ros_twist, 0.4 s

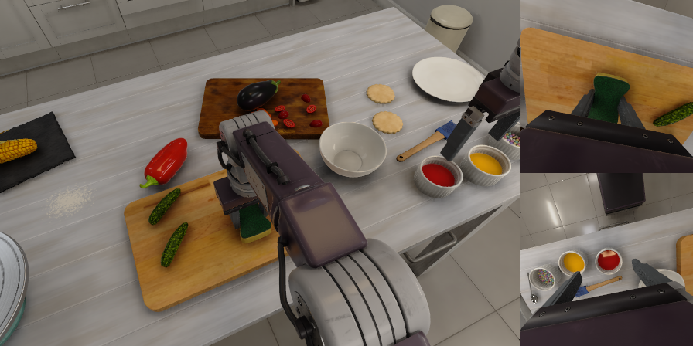R 505 -255 158, 0 0 -100, 0 100 0, 110. L 595 178 42, 8 0 -100, 0 100 0, 49. Camera 293 278 643, 53 -22 -82, -40 -91 -2

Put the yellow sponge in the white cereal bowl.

right_twist: {linear: {x: 0.000, y: 0.000, z: 0.000}, angular: {x: 0.00, y: 0.00, z: 0.00}}
right_gripper: {position: 0.110}
left_twist: {linear: {x: 0.002, y: -0.085, z: -0.001}, angular: {x: 0.00, y: 0.00, z: 0.00}}
left_gripper: {position: 0.048}
